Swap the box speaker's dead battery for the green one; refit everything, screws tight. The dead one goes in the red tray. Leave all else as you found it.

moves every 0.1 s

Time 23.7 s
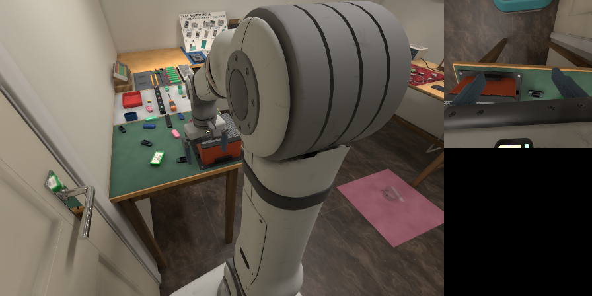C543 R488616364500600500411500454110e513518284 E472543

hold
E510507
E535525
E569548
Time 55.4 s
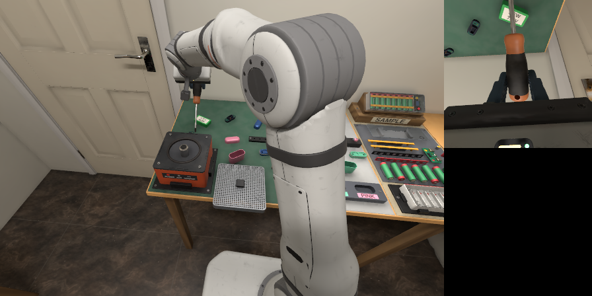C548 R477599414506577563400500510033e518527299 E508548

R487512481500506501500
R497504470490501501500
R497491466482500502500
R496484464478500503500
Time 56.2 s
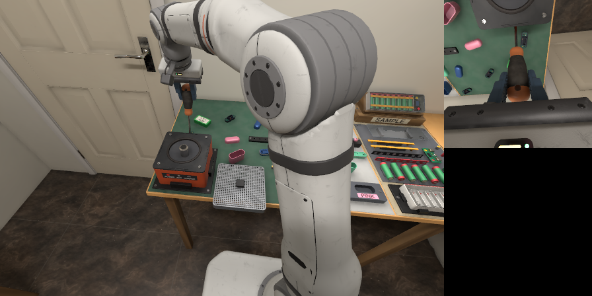C548 R473594389503597524401500512032e518526295 E508548

R497494472482500502500
R497497476485500502500
R498498480488500501500
R499499488493500501500
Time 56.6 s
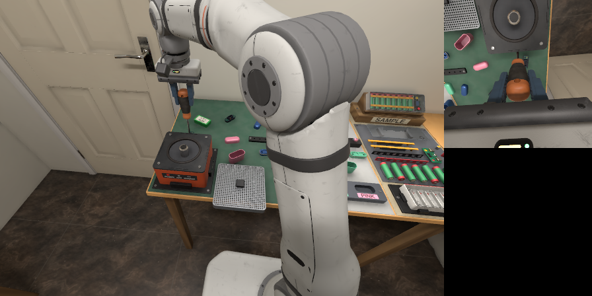C548 R472592378500600503401500512032e518526296 E508548

R500499495496500501500
hold
hold
R500499499499500500490
R500499499499500500490
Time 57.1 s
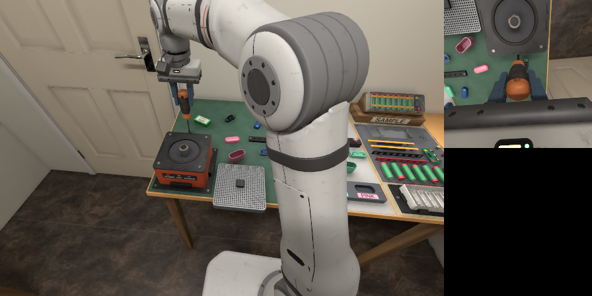C548 R472592377500600500401500512031e518526297 E508548

R500499499500500500490
hold
hold
R500500500499500500500
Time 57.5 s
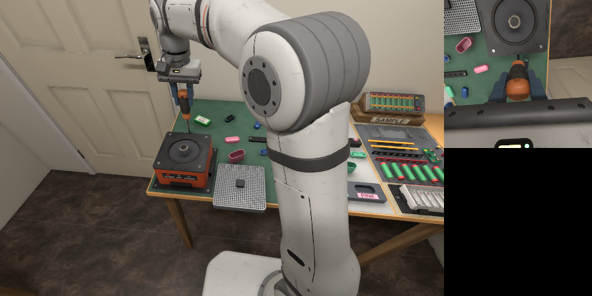C548 R472592377500600500401500512031e518526297 E508548

hold
hold
hold
R500494502
R500487505500503500500
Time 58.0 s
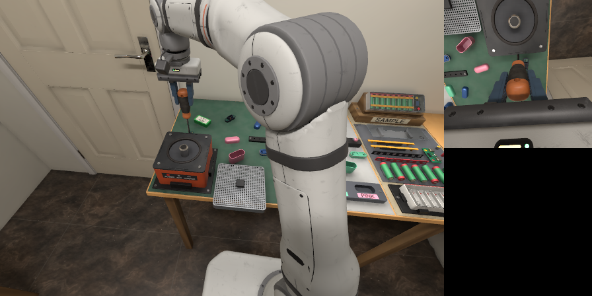C548 R472591378500600500401500512031e517527297 E508548

R501475505500520500500
R500468502500538500500
R499469499500548500500
R495478498500550500500
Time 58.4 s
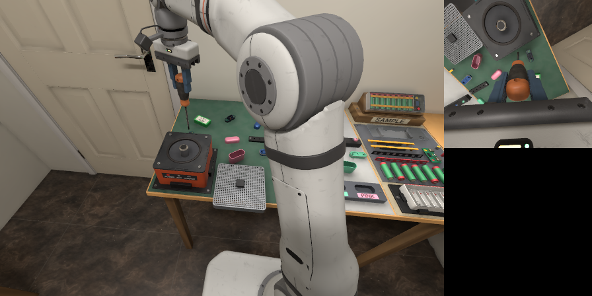C548 R472579379500600500421500561031e517527298 E508548

R488489496500550500500
R480496492500550500500
R473500489500550500500
R472500489500550500500
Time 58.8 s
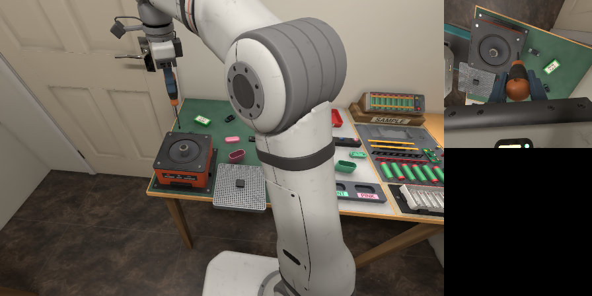C548 R463577375500600500481500598031e514528298 E508548

R477502491500550500500
R483503494500550500500
R491504497500550500500
R497504499500547501500
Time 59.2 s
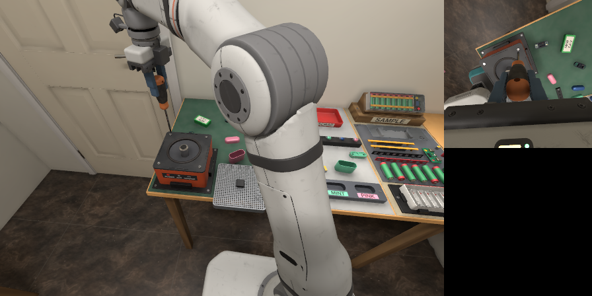C548 R457579373500600500550500587031e511529298 E508548

R500502499500530501500
R501499499500512500500
R500500500
hold
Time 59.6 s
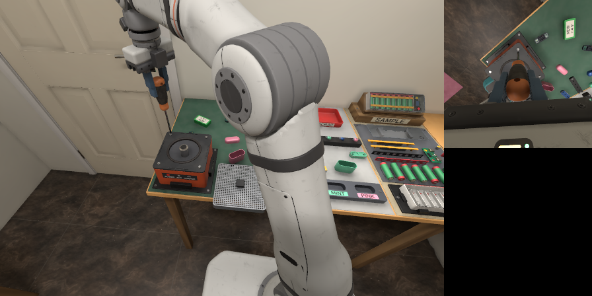C548 R457579373500600500565500576031e511529298 E508548

hold
R498502502
R496504504
R496506503
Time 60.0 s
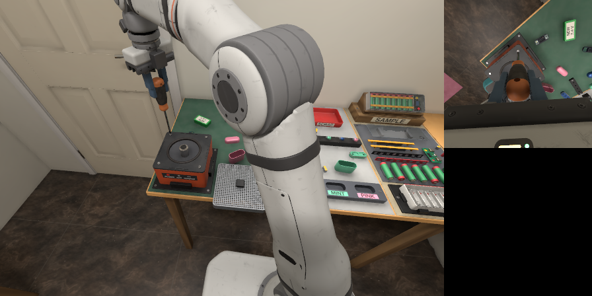C548 R456581374500600500565500576031e510530299 E508548

R498505501
R500504499
R500504500500496500500
R500504500500476500500
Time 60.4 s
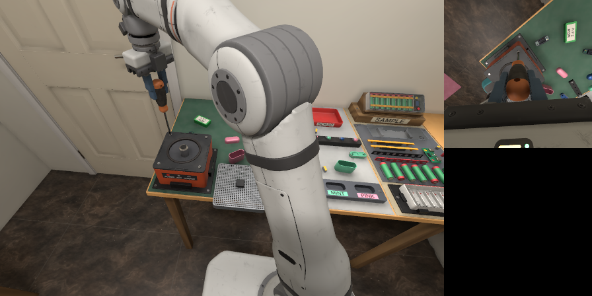C548 R456582374500600500561500580031e510530300 E508548

R500504501500455500500
R500504501500443500500
R500504501500440500500
R500503501501439500500
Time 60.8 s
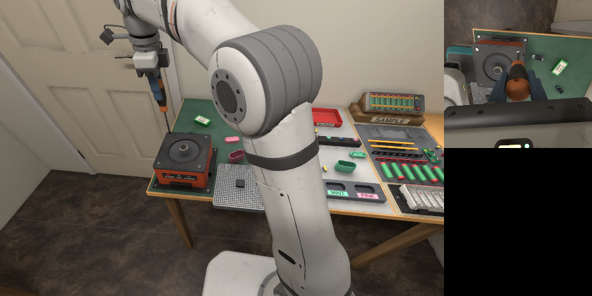C548 R456582374500600500485500599031e510530300 E508548

R500503501501440500500
R500503501500440500500
R499503501500440500500
R499503501501439500500
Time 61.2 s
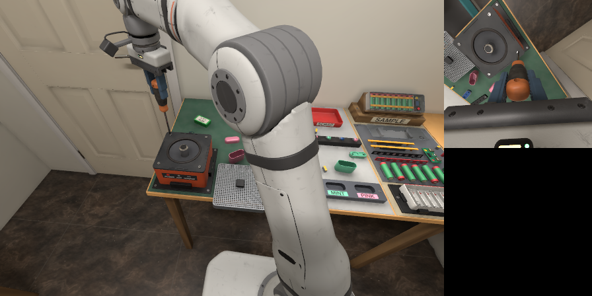C548 R456582375500600500422500563031e509530300 E508548

R499503501501439500500
R499503501500440500500
R499503501500440500500
R500503501500440501500
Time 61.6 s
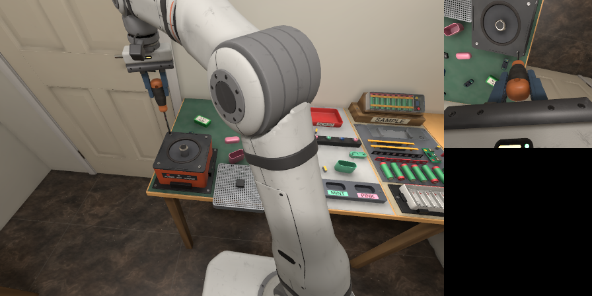C548 R456582375501600500402501482031e509530300 E508548

R500503501500439501500
R499503501500439500500
R498503500501440500500
R499503500501440500500
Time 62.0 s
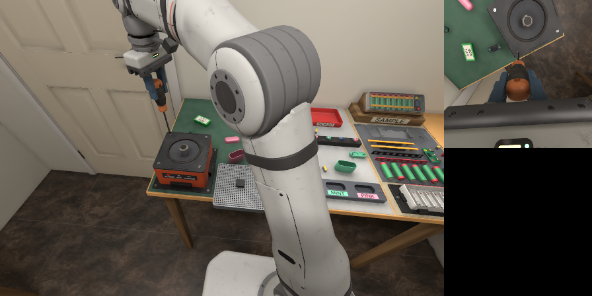C548 R456582375501600500459500409031e509530300 E508548

R500503501500440501500
R499503501500439501500
R499503500500439500500
R499503500500440500500
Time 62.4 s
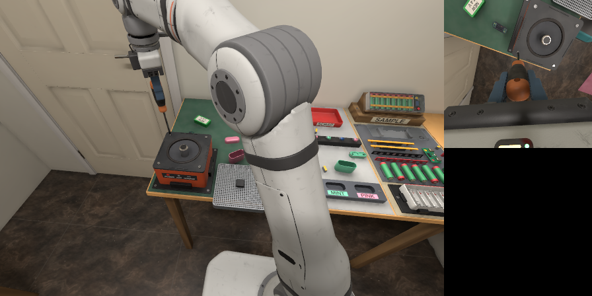C548 R456582375501600500542500409031e509530300 E508548

R499503500500444500500
R500503500500463501500
hold
hold
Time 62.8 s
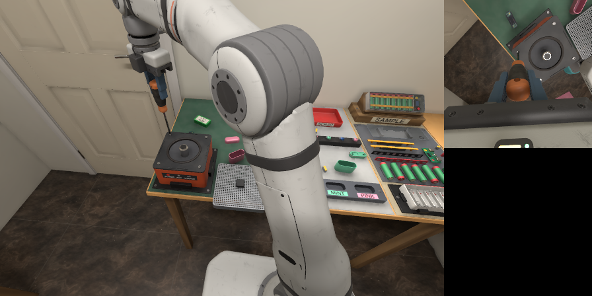C548 R456582374500600500576500435031e510530299 E508548

hold
R499498501
R499494501500504500500
R499494500500523500500
R500496499500545501500
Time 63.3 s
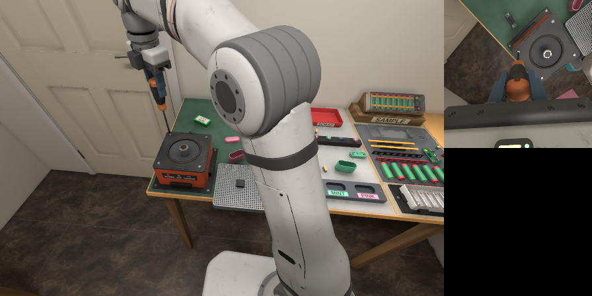C548 R455580375500600500567500426031e509530299 E508548

R500499500500557500500
R501500501500560500500
R500500500500560500500
R501499500500559500500
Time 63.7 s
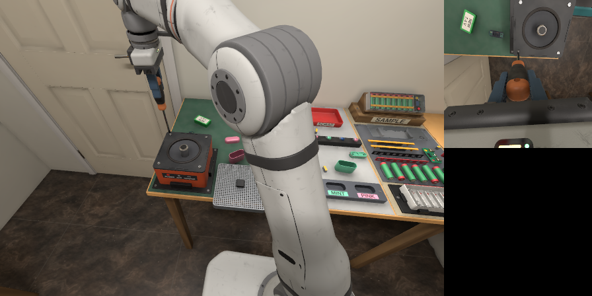C548 R456580375500600500490500400031e510530299 E508548

R500499500500559500500
R500500500500560500500
R500500500500560500500
R500500500500560501500
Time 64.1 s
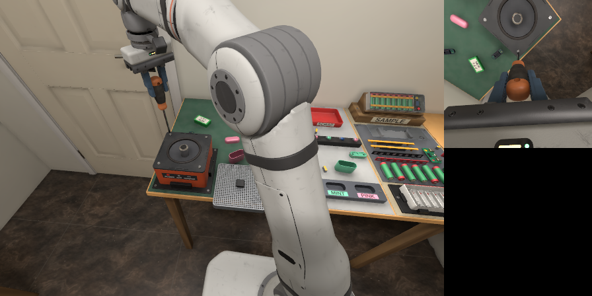C548 R456580375500600500419501442031e509530300 E508548

R500500500500560501500
R501499499500560500500
R501499499500560500500
R500500500500560500500
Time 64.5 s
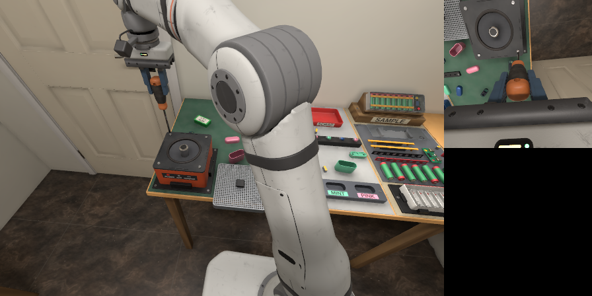C548 R456580375500600500403500524031e510530299 E508548

R500500500500560501500
R500500500500560501500
R500499499500559500500
R500499499500559500500
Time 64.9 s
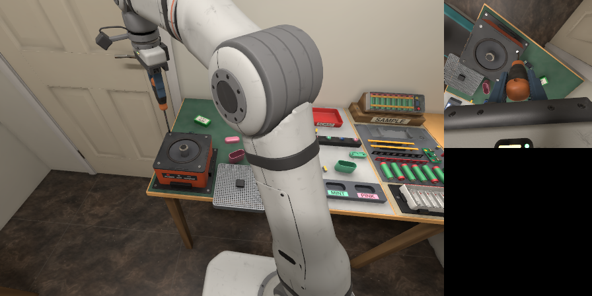C548 R456580375500600500454500589031e510530299 E508548

R500500500500560500500
R501500500500560500500
R500499500500560500500
R499500500500556500500
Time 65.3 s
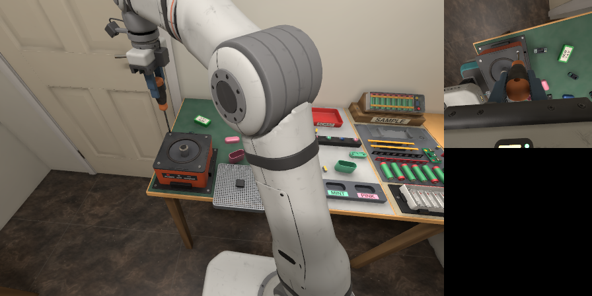C548 R456580374500600500527500596031e510530299 E508548

R500504499500536500500
R500507499500510500500
R500505500500479500500
R500502500500455500500
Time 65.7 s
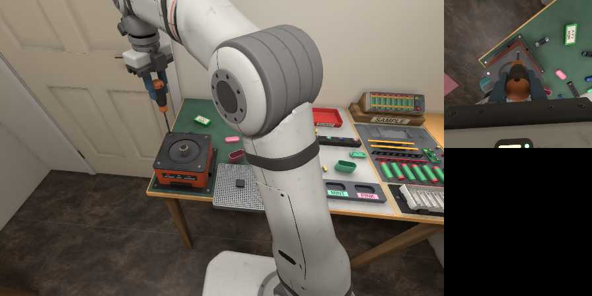C548 R456582374500600500554500584031e510530299 E508548

R500502501500443500500
R500502501500440500500
R500502501500439500500
R500502501501439500500
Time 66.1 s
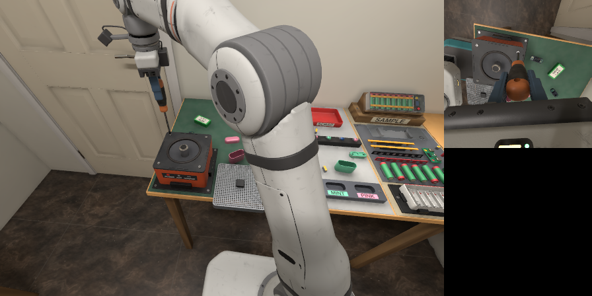C548 R456582374500600500475500597031e509530300 E508548

R500502501501439500500
R500502501500439500500
R500502501500439500500
R500502501501439500500
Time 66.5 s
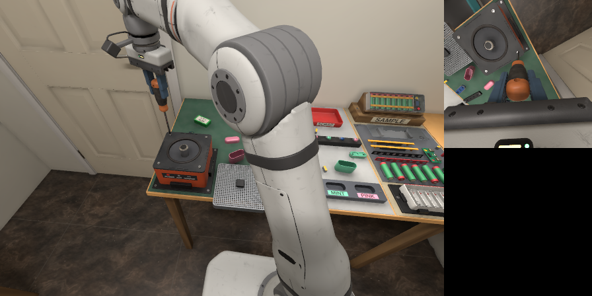C548 R456582374500600500410500545031e510530300 E508548

R499502501501439500500
R499502501500439500500
R499502501500439500500
R499502500501439500500
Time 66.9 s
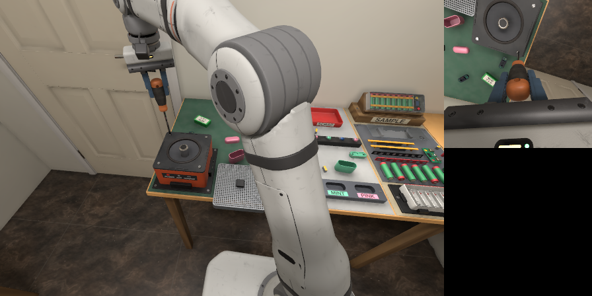C548 R456582375500600500404500471031e509530300 E508548

R499502500501439500500
R499502501500439500500
R500502501500440500500
R500502501500440501500
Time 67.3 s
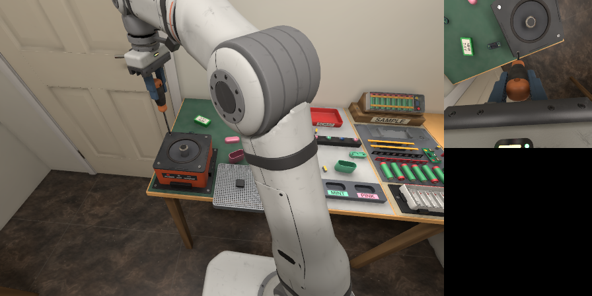C548 R456582374501600500469500405031e509530300 E508548

R500502500500439501500
R499502500500439500500
R499502500500439500500
R499502500500443500500
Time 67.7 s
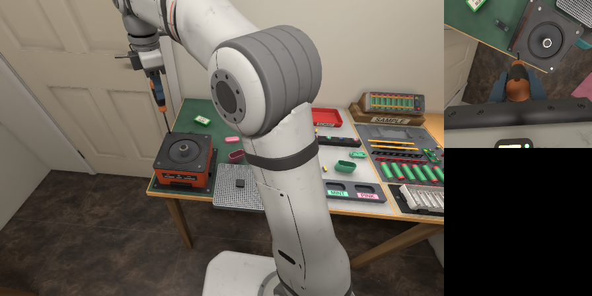C548 R456582374500600500551500414031e509530300 E508548

R500502500500463500500
R500502500500485500500
hold
R500502501500499500500
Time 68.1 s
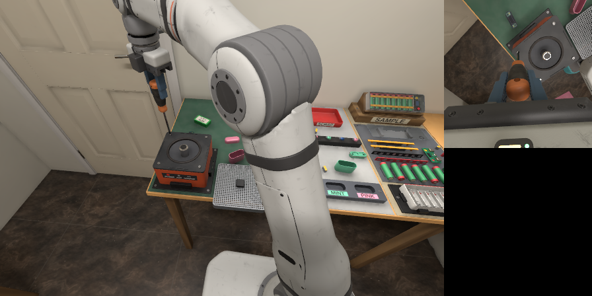C548 R456582374500600500576500435031e509530299 E508548

hold
hold
R500498500
R500494500500504500500
R500494500500523500500
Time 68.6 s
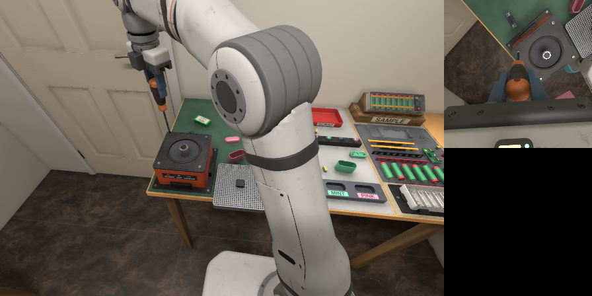C548 R456580374500600500573500431031e510530299 E508548

R500497500500545500500
R500500500500557500500
R500499500500560500500
R500499500500560500500
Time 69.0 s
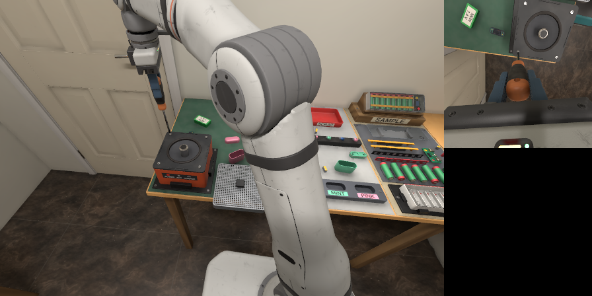C548 R456580374500600500512500401031e509530300 E508548

R500500500500559500500
R500500500500559500500
R500499500500560500500
R500499500500560500500
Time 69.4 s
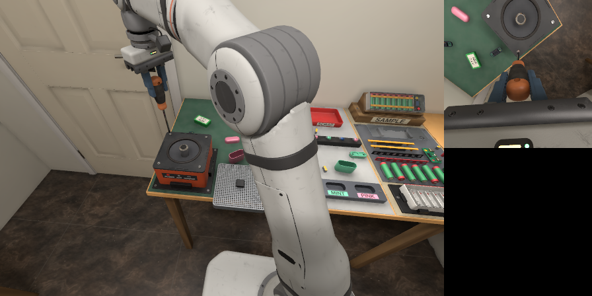C548 R456580375500600500425500433031e509530300 E508548

R500500500500560500500
R501500500500560501500
R501500500500560501500
R500499500500560500500
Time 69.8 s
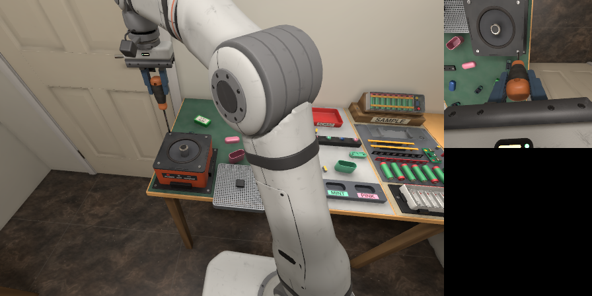C548 R456580375500600500401500513031e510530300 E508548

R500499500500560500500
R500500499500560500500
R501500499500560500500
R500499500500560500500
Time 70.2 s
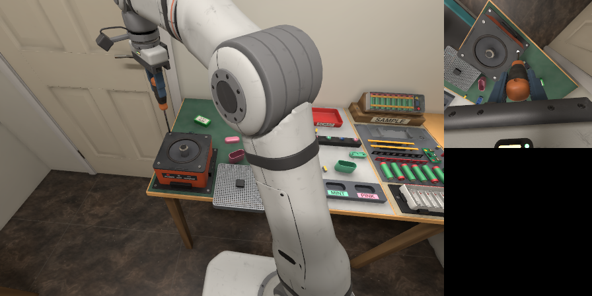C548 R456580374500600500436500577031e510530299 E508548

R499499500500559500500
R500499499500559500500
R500500499500560500500
R500500500500560500500
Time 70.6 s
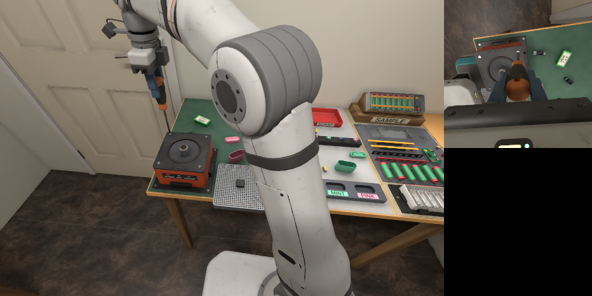C548 R456580374500600500527500596031e510530299 E508548

R500500500500556500500
R500504500500536500500
R500508500500511500500
R500506500500479500500
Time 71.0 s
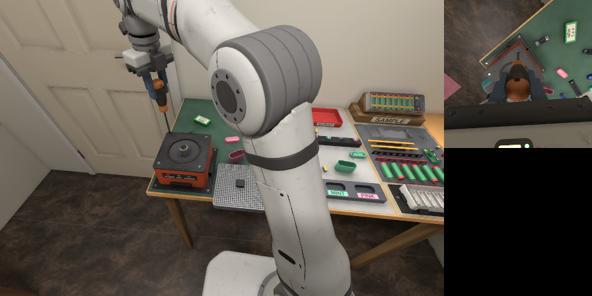C548 R456582374500600500563500578031e510530300 E508548

R500503500501455500500
R500503500501442500500
R500503501500439500500
R500503501500439500500
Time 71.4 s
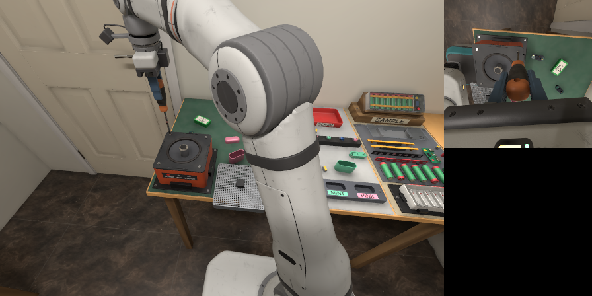C548 R456582374500600500486500599031e510530299 E508548

R500503501500439500500
R500503501501439500500
R499503501500439500500
R499503501500439500500
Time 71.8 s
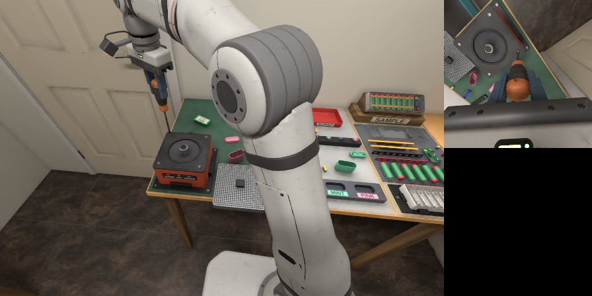C548 R456582375500600500416500554031e510530300 E508548

R499503501501439500500
R499503501501439500500
R499503501500439500500
R499503501500439500500
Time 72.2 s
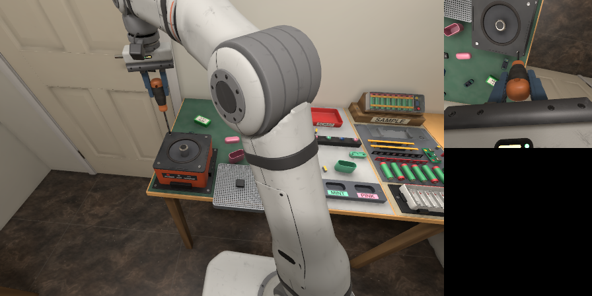C548 R456582375500600500404500472031e509530300 E508548

R499503501500439500500
R499503501500439501500
R499503501500439500500
R499503500500439501500
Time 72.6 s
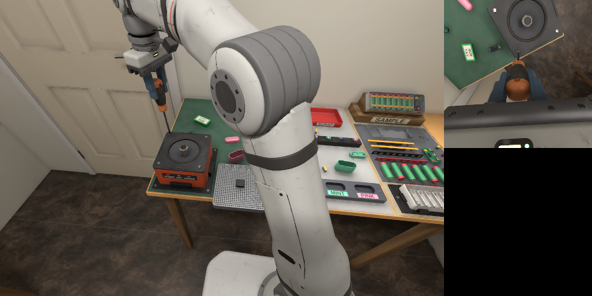C548 R456582375500600500459500409031e509530300 E508548

R499503500500439500500
R499503500500439501500
R499503500500439500500
R499503500500439500500
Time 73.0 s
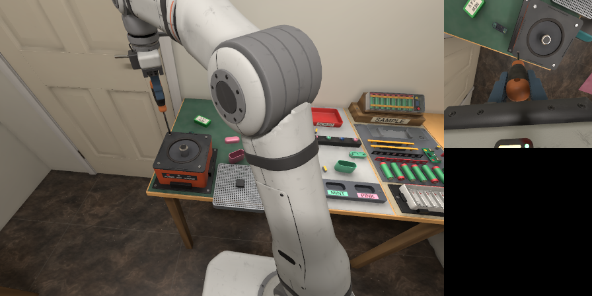C548 R456582375500600500532500405031e509530300 E508548

R499503500500443500500
R500503500500463501500
R500503500500484501500
hold
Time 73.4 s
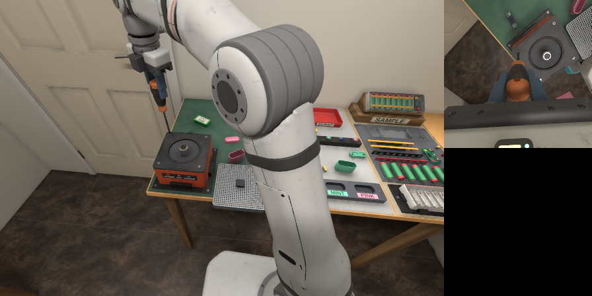C548 R456582374500600501576500435031e510530299 E508548

R499503501
R499502501
R499498501
R499494500500503500500
